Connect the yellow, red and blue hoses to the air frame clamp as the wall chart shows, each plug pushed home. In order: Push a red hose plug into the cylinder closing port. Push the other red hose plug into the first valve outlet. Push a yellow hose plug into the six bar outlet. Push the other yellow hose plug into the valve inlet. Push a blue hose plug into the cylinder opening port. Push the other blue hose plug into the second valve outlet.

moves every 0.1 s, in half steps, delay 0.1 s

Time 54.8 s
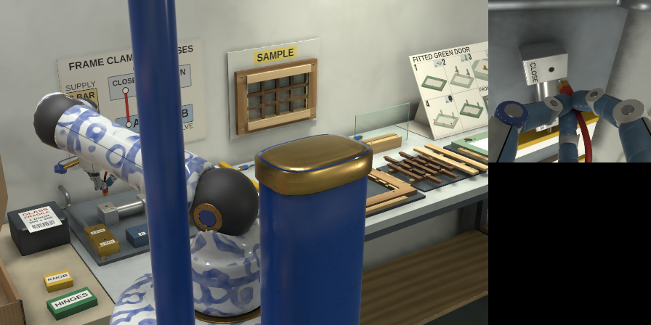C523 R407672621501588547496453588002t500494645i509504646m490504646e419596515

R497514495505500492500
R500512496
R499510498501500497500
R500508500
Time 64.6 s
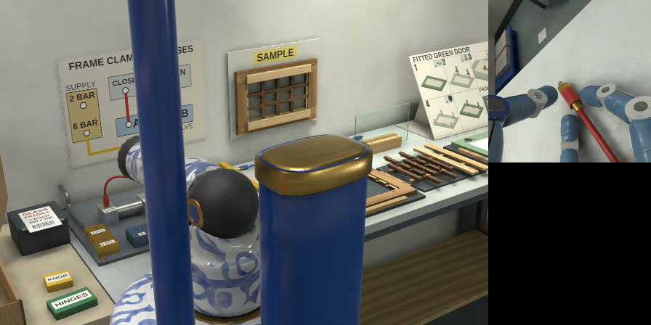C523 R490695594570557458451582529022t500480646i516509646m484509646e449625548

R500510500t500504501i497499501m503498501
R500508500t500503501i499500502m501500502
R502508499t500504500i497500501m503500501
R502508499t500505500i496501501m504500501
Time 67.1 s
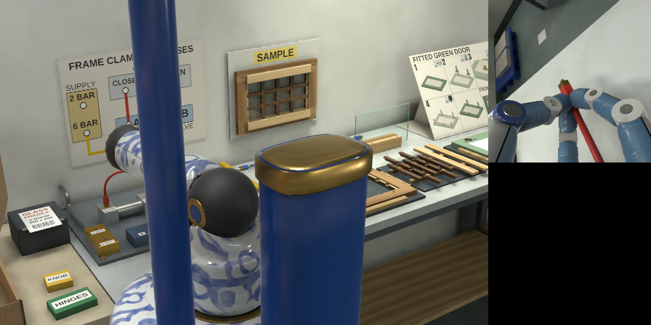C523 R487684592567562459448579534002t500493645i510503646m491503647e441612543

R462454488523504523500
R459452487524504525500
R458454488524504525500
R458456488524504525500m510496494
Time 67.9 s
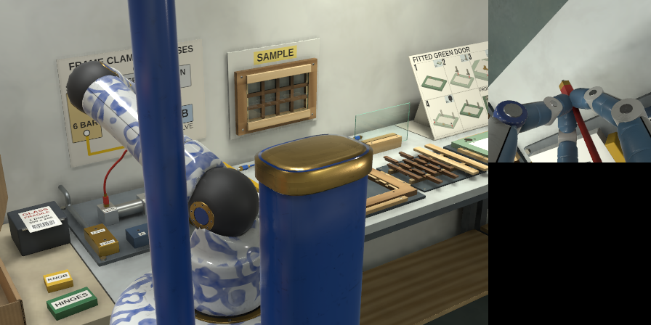C523 R468668588536592484429538559001t500494644i510503646m491502646e433577524

R444478496521506527500
R443484499521506527500
R441488503522506529500
R442492505522506529500
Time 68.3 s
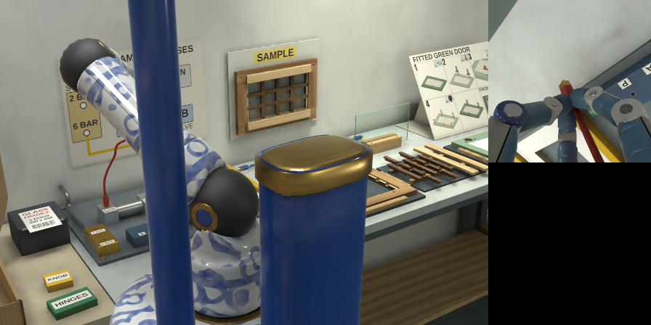C523 R455664588516599498426513566001t500494644i510503646m491502646e436566516

R446496507522506529500e512468477
R447502509521506527500
R446510512521506527500
R452522513520504530500
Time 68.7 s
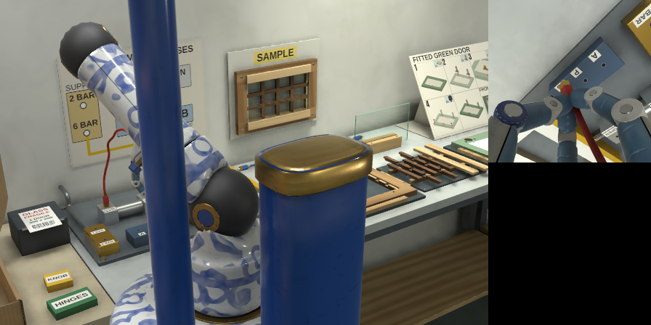C523 R442664589496599513429488570001t500494644i510503646m491502646e438560512

R460532510520504530500
R472538508517504527500
R484536505512504521500
R495522503507502512500
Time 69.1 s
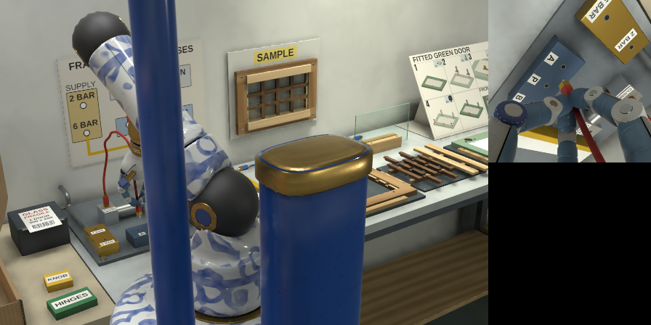C523 R433671592477594526437465569001t500495644i510503646m491502646e445558517

hold
R500500500501500502500
hold
hold
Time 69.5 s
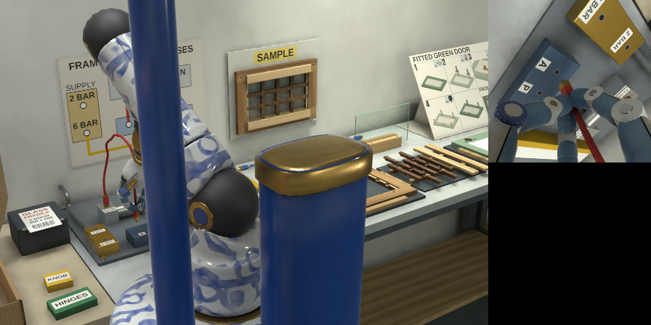C523 R433672592474592529438461569001t500495644i510503646m491502646e446557518

R500508500499500498500
R500518500497500495500
R499518503494500494500
R499514503
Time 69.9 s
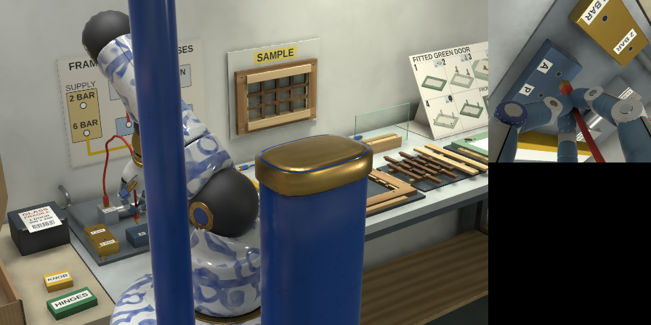C523 R433675592476593527438464569001t500495644i510503646m491502646e444560519

R500510500499500498500e488512503
R500508500
R500508500
R500508500
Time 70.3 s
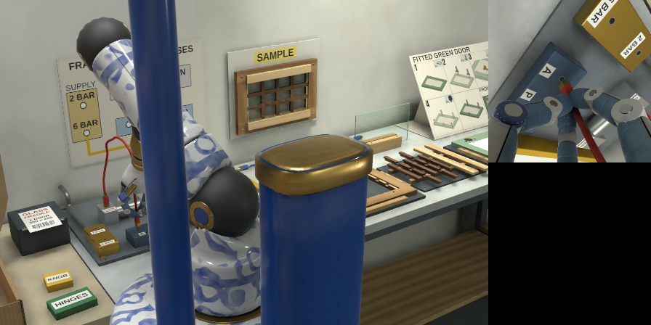C523 R433677592477594526437465570001t500495644i510503646m491502646e443562519

R500506500
R500506500
hold
R500504500
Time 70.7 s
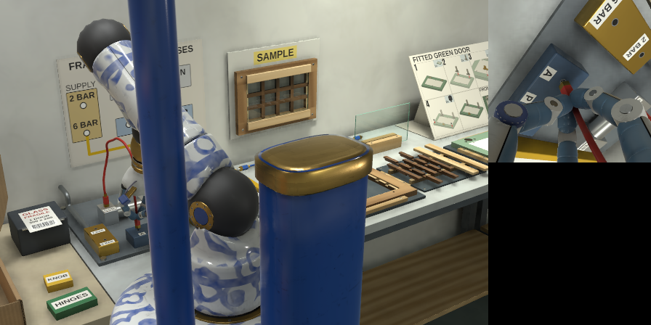C523 R433678593477594526437465570001t500495644i510503646m491502646e443562520

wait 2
R500506500
R500510500
R500514500
R499516498
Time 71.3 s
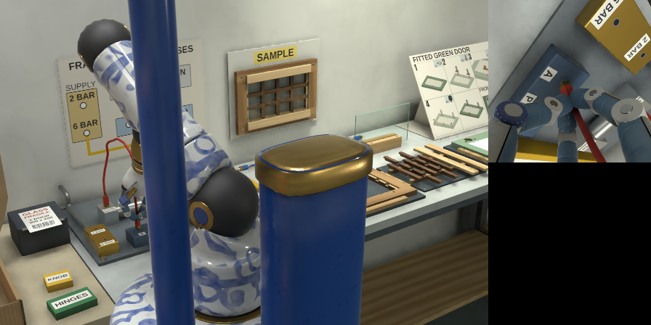C523 R433679593477594527437465570001t500495644i510503646m491502646e443563520

R497518499
R498520501
R500522500
R498520501
